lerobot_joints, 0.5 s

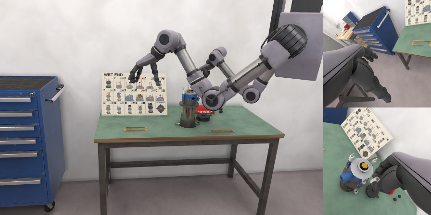R joints 19 2 116 -15 -101 20, 509 -328 321, 0 0 -100, 89 -47 0, 9, tips 15 35 124, 22 59 125, 5 58 126, -12 43 56, -28 40 51. L joints 39 3 105 3 -107 1, 591 285 413, 0 0 -100, -100 0 0, 96, tips 15 12 123, 26 -105 124, 5 -106 125, -16 -106 122, -40 -102 103. Torso joints 518. Base. Camera 33 1279 653, 41 -86 -30, -90 -44 4
{"right_j1.pos": 18.9, "right_j2.pos": 2.2, "right_j3.pos": 116.1, "right_j4.pos": -14.5, "right_j5.pos": -101.0, "right_j6.pos": 20.5, "right_grip.pos": 9, "right_thumb_x.pos": 14.5, "right_thumb_y.pos": 35.1, "right_thumb_z.pos": 124.4, "right_index_x.pos": 21.5, "right_index_y.pos": 59.1, "right_index_z.pos": 125.3, "right_middle_x.pos": 5.0, "right_middle_y.pos": 58.4, "right_middle_z.pos": 126.1, "right_ring_x.pos": -11.8, "right_ring_y.pos": 43.0, "right_ring_z.pos": 55.8, "right_little_x.pos": -27.7, "right_little_y.pos": 39.7, "right_little_z.pos": 51.0, "left_j1.pos": 39.1, "left_j2.pos": 2.8, "left_j3.pos": 105.4, "left_j4.pos": 2.9, "left_j5.pos": -107.4, "left_j6.pos": 0.7, "left_grip.pos": 100, "left_thumb_x.pos": 15.0, "left_thumb_y.pos": 12.0, "left_thumb_z.pos": 123.1, "left_index_x.pos": 25.9, "left_index_y.pos": -105.5, "left_index_z.pos": 124.4, "left_middle_x.pos": 5.0, "left_middle_y.pos": -106.2, "left_middle_z.pos": 125.3, "left_ring_x.pos": -16.1, "left_ring_y.pos": -106.3, "left_ring_z.pos": 121.7, "left_little_x.pos": -39.7, "left_little_y.pos": -102.0, "left_little_z.pos": 103.2, "t1.pos": 518.1, "forward.pos": 0.0, "left.pos": 0.0, "turn_left.pos": 0.0}

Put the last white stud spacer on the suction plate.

{"right_j1.pos": 21.5, "right_j2.pos": 2.2, "right_j3.pos": 112.5, "right_j4.pos": -13.0, "right_j5.pos": -99.4, "right_j6.pos": 18.9, "right_grip.pos": 0, "right_thumb_x.pos": 15.5, "right_thumb_y.pos": 46.1, "right_thumb_z.pos": 121.4, "right_index_x.pos": 21.5, "right_index_y.pos": 54.0, "right_index_z.pos": 123.4, "right_middle_x.pos": 5.0, "right_middle_y.pos": 51.4, "right_middle_z.pos": 123.1, "right_ring_x.pos": -11.7, "right_ring_y.pos": 43.0, "right_ring_z.pos": 55.7, "right_little_x.pos": -27.4, "right_little_y.pos": 39.8, "right_little_z.pos": 50.9, "left_j1.pos": 39.2, "left_j2.pos": 2.9, "left_j3.pos": 105.3, "left_j4.pos": 3.0, "left_j5.pos": -107.5, "left_j6.pos": 0.8, "left_grip.pos": 100, "left_thumb_x.pos": 15.0, "left_thumb_y.pos": 12.0, "left_thumb_z.pos": 123.1, "left_index_x.pos": 25.9, "left_index_y.pos": -105.4, "left_index_z.pos": 124.4, "left_middle_x.pos": 5.0, "left_middle_y.pos": -106.2, "left_middle_z.pos": 125.3, "left_ring_x.pos": -16.1, "left_ring_y.pos": -106.3, "left_ring_z.pos": 121.7, "left_little_x.pos": -39.7, "left_little_y.pos": -102.0, "left_little_z.pos": 103.2, "t1.pos": 518.1, "forward.pos": -0.1, "left.pos": -0.1, "turn_left.pos": 0.0}
